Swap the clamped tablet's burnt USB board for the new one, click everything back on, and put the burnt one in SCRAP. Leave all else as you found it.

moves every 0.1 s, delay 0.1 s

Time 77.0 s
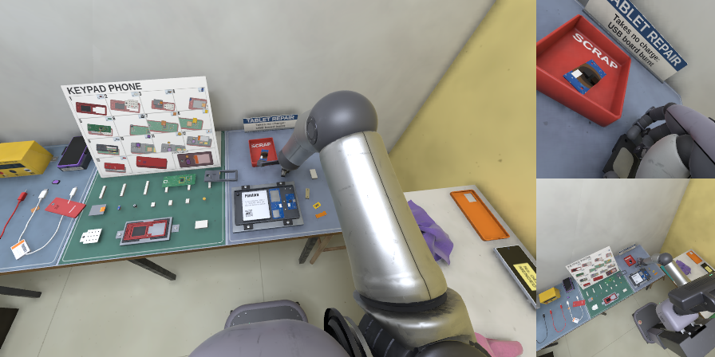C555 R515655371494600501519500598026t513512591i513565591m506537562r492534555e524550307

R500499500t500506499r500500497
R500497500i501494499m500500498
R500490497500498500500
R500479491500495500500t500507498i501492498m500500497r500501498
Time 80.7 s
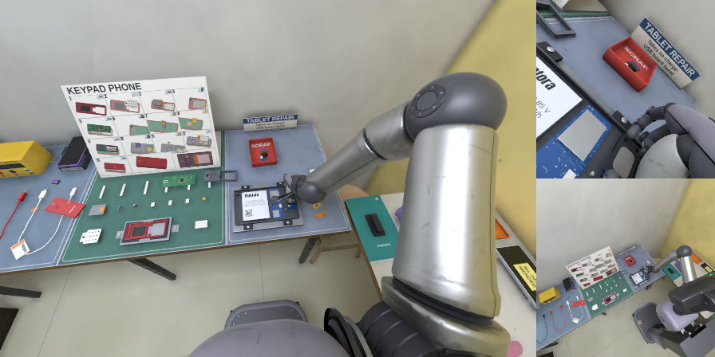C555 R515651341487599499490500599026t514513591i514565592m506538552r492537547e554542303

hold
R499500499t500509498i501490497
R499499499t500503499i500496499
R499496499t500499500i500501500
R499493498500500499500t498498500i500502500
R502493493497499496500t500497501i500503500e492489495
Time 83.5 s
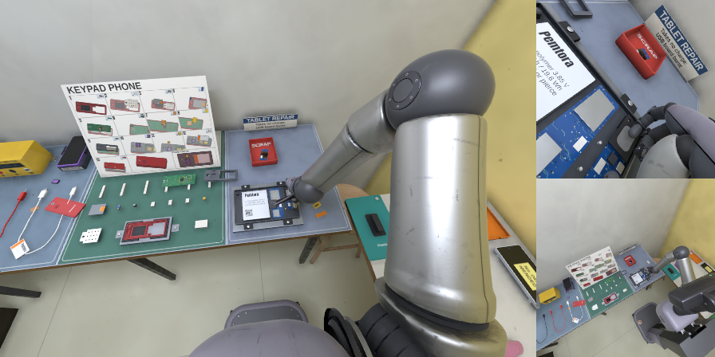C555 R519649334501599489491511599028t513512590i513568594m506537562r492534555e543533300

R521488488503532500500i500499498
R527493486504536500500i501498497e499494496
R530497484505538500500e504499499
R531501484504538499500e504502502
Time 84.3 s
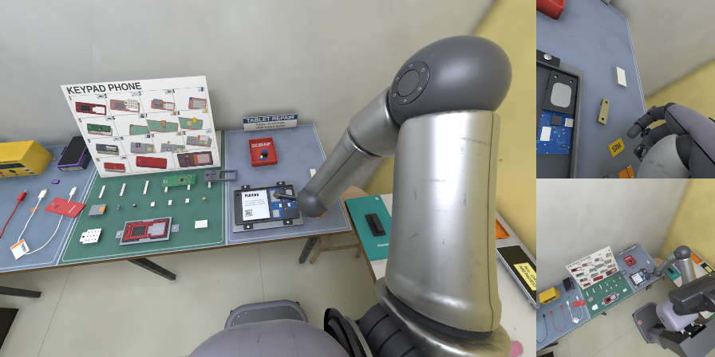C555 R536647326496600499564503576027t513512590i513567592m506537562r492534555e543532300

R517517490504531499500
R509516494503522499500
R504510497502513499500
hold
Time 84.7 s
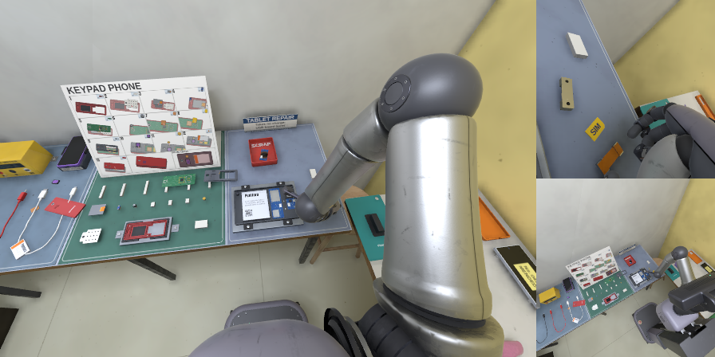C555 R541652323498600504586500551027t513512590i513567592m506537562r492534555e542538303

hold
hold
R499502500500504501500
R499505501499507501500
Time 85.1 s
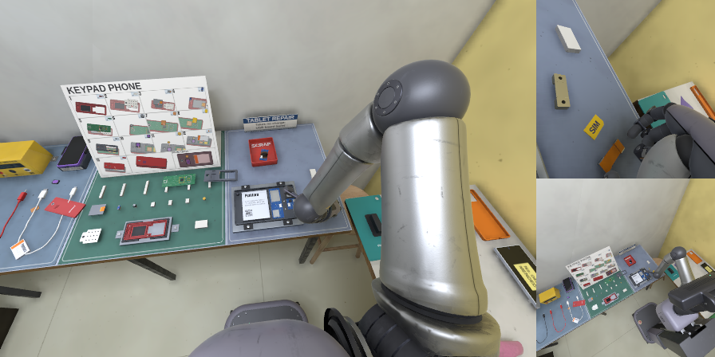C555 R542653323498600505587499548027t513512590i513567592m506537562r492534555e542539304

R499507501499507501500
R499507500
R499505499
R499503500
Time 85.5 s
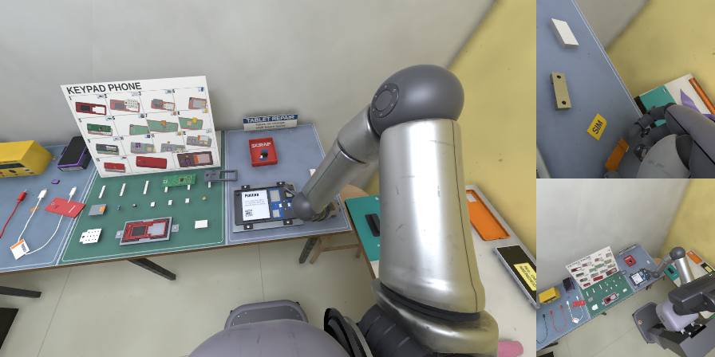C555 R542655323497600504591501542027t513512590i513567592m506537562r492534555e542541305

hold
R500501500
hold
hold
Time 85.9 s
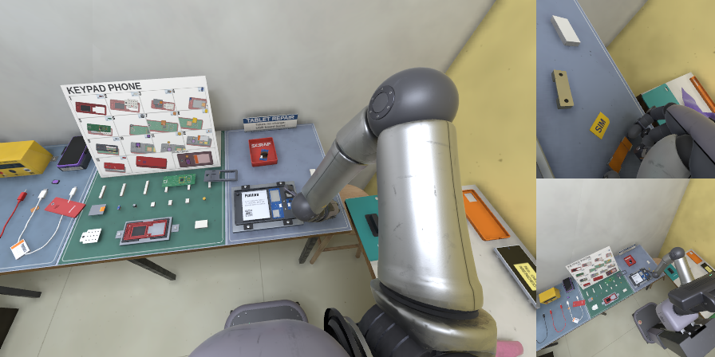C555 R542656323497600504591501543027t513512590i513567592m506537562r492534555e542541305

hold
Rt501508500i501491500
Rt501511500i501488500
Rt501510500i501489500
Rt500503500i500498499
R499500499t500500499i501496498m500500499r500500499
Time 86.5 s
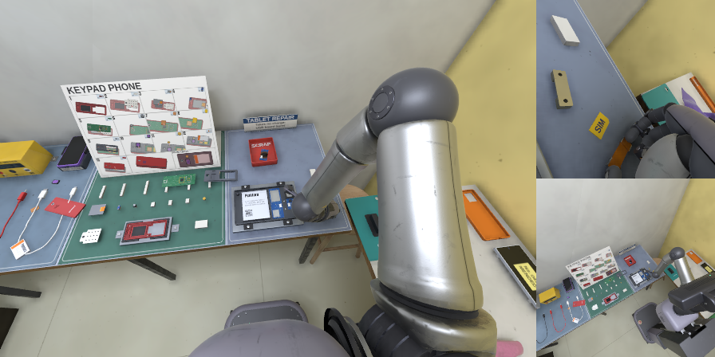C555 R542656324497600504591500542019t514517591i514560593m506537562r492534555e542541305

Ri501496497m500500498r500500498
R499499499t500503498i501494498
R499498499m500500498r500500498
R496490500501502500500t500505499i501494499r500501498
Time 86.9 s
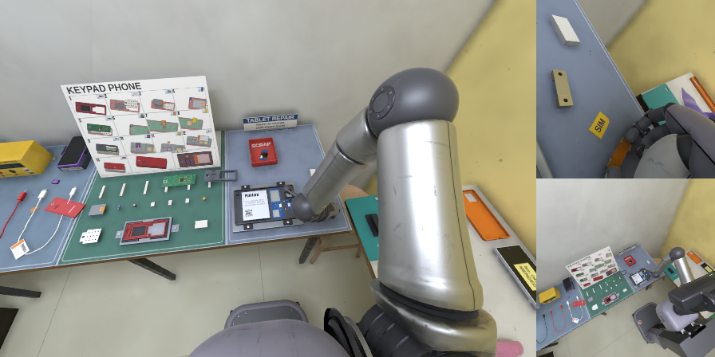C555 R542656323497600504591501542020t514516591i514560592m506537560r492534553e542541305

R492479501501504500500t500505498i501492498m500500498
R478471505502508501500
R460471509502512501500t500507498i501491497m500500498r500500499
R444479513503515501500
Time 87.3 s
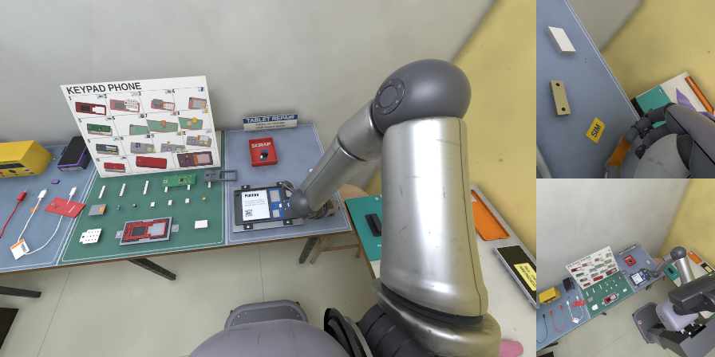C555 R538649324497600506593501537019t514517591i514560592m506537558r492535552e541536302

R434489515503516501500t500508497i502490496r500500498
R439501512502515501500
R453512508502513501500t500509497i502489496m500500498
R471516504501509501500t500510497i501488495r500501499
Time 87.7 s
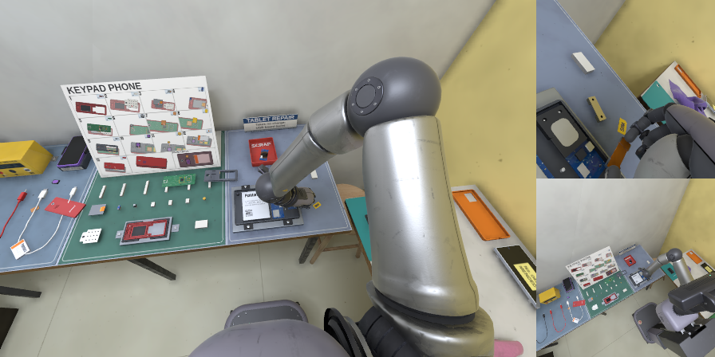C555 R518646329498600509598500520019t514517591i515560592m506537557r492535550e531541304

R486512502
Rt500511496i502487494m500500499
hold
Rt501513495i503485494m500501499r500500499
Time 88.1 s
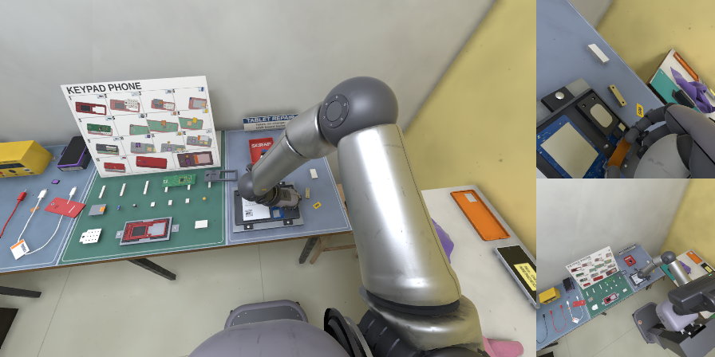C555 R513650330498599510599501514019t514517591i514560592m506537555r492536549e528544305

hold
hold
hold
R500499500t501514495i502485493m500500499r499501499
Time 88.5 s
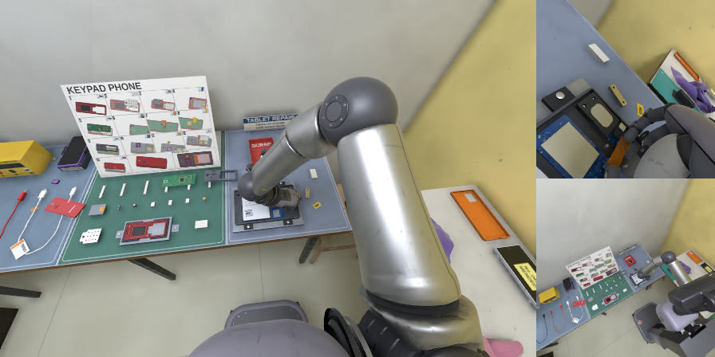C555 R513650330497599510599501515020t514517591i515560593m506538554r491536548e528544306

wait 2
R501500499501501499500
R502501499502502499500
hold
R501500499501502500500
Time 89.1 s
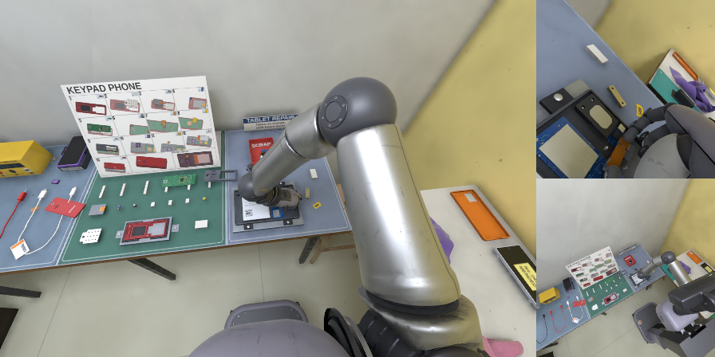C555 R514650330498599512599500513020t514517591i515560593m506538553r491537547e527544306

hold
hold
R499499499
hold
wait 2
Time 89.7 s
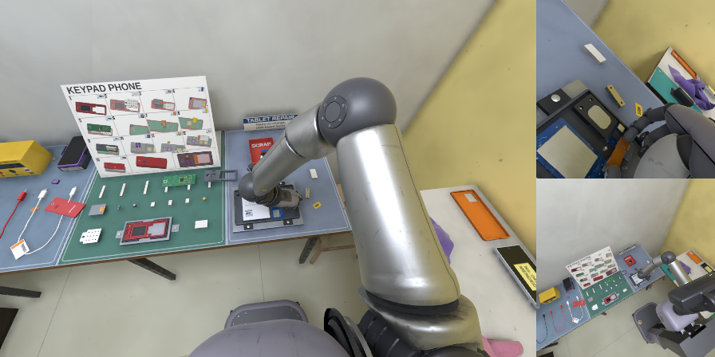C555 R514650330498599512599500512020t514517591i515560593m506538553r491537547e527544306

R499500499
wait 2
R499500498
R499501498499500500500
hold
R499502499
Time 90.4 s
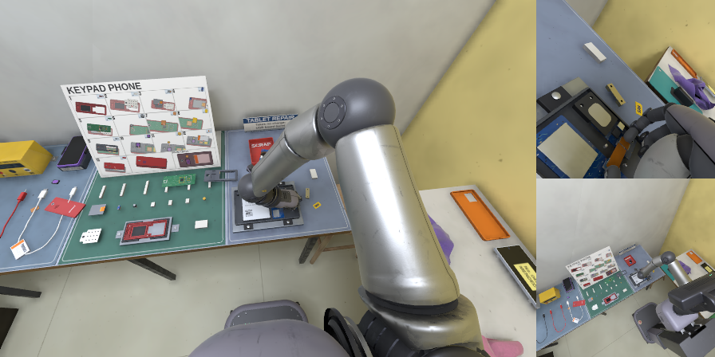C555 R514651330498599511599500512020t514517591i515560593m506538553r491537547e527545306

R500503499
R500504499
R500505499
R499507499
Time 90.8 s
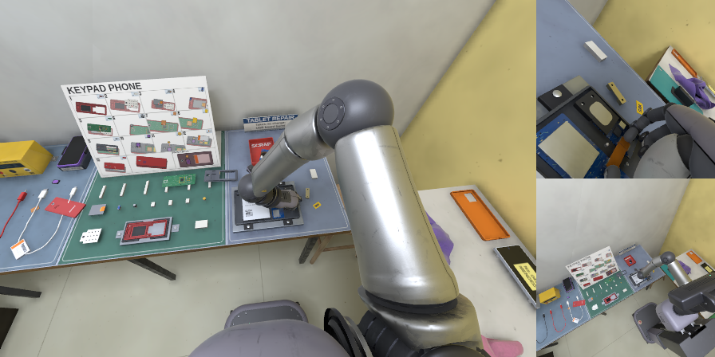C555 R514651330498599511599500512020t515517591i515560592m506538553r491537547e527545306

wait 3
R500504499t500510497i501488496
R500503499t500504499i500496499
R500502499t500499500i500501500
R500501499t500497500i500502500
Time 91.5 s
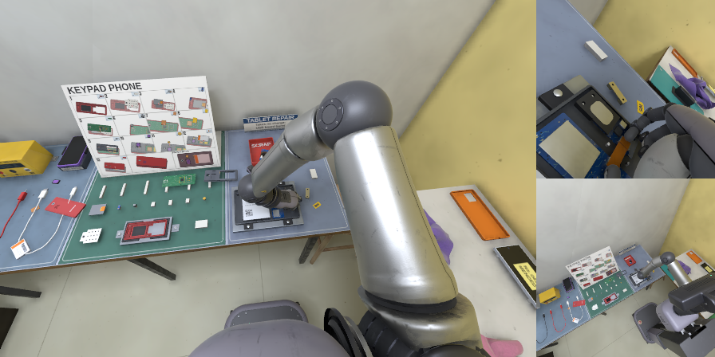C555 R514652330498599511599500512020t515517591i515560592m506538553r491537547e527546306

R500499499t500496500i500504500
R499497499t498495500i500505500
R499493499i499506500m500499504r500498503
R500490500500498500500t499498500i498504500m500499506r501498505
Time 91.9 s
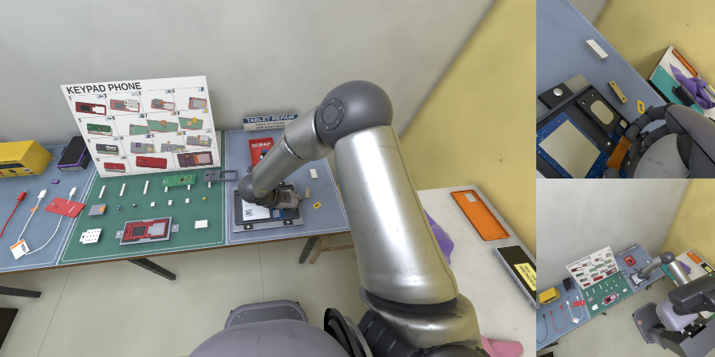C555 R513651330498599511599501512027t514512591i515565591m506538553r491537547e527545306

R504487502500489500500m500499506r501498506
R508486506500478500500m499500505
R515488509499468499500r500500503
R520491513499462498500m500500502r500500502
